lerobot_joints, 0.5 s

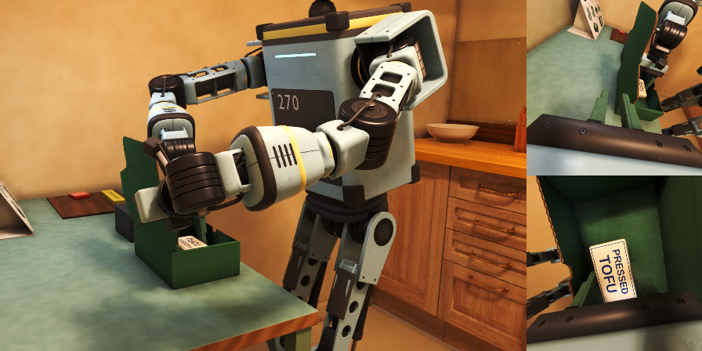R joints 88 12 -109 86 81 -54 -13, 419 29 838, 0 24 -97, 100 1 0, 57. L joints 72 35 -61 46 131 -84 -90, 566 231 977, -6 -90 -43, -100 2 10, 22. Torso joints 505. Base. Camera 849 1014 1205, -53 -83 -19, -84 54 2
{"right_j1.pos": 87.6, "right_j2.pos": 12.0, "right_j3.pos": -109.2, "right_j4.pos": 86.4, "right_j5.pos": 81.1, "right_j6.pos": -53.9, "right_j7.pos": -13.5, "right_grip.pos": 52, "left_j1.pos": 72.3, "left_j2.pos": 35.3, "left_j3.pos": -61.0, "left_j4.pos": 45.6, "left_j5.pos": 130.6, "left_j6.pos": -84.5, "left_j7.pos": -90.3, "left_grip.pos": 20, "t1.pos": 504.6, "forward.pos": 0.0, "left.pos": 0.0, "turn_left.pos": 0.0}

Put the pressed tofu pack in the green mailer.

{"right_j1.pos": 85.8, "right_j2.pos": 11.3, "right_j3.pos": -109.6, "right_j4.pos": 84.2, "right_j5.pos": 80.3, "right_j6.pos": -52.9, "right_j7.pos": -14.0, "right_grip.pos": 66, "left_j1.pos": 72.3, "left_j2.pos": 35.3, "left_j3.pos": -61.0, "left_j4.pos": 45.4, "left_j5.pos": 130.6, "left_j6.pos": -84.5, "left_j7.pos": -90.3, "left_grip.pos": 20, "t1.pos": 504.7, "forward.pos": 0.0, "left.pos": 0.1, "turn_left.pos": 0.0}
